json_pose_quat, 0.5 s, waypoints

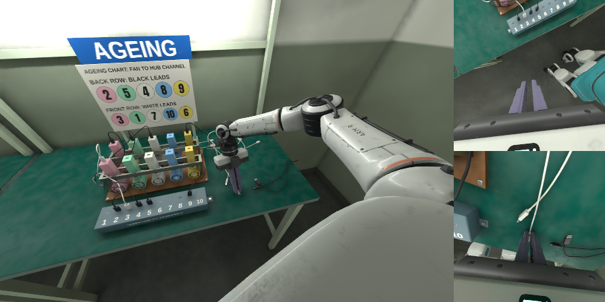R 433 -272 16, -41 4 -91, -9 -100 0, 6. L 329 292 340, 0 0 -100, -56 -83 0, 14. Base. Head -31 42. Camera 141 -43 566, 63 -39 -67, -52 -85 0
{"right": {"position": [0.433, -0.272, 0.016], "rotation": [0.010, -0.976, 0.044, 0.213], "gripper": 0.006}, "left": {"position": [0.329, 0.292, 0.340], "rotation": [0.000, 0.957, -0.291, 0.001], "gripper": 0.014}, "base": [0.000, 0.000, 0.000], "head": [-0.546, 0.735]}

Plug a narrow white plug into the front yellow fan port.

{"right": {"position": [0.433, -0.272, 0.051], "rotation": [0.033, -0.968, 0.170, 0.180], "gripper": 0.000}, "left": {"rotation": [0.002, 0.956, -0.294, 0.007]}, "head": [-0.547, 0.735]}
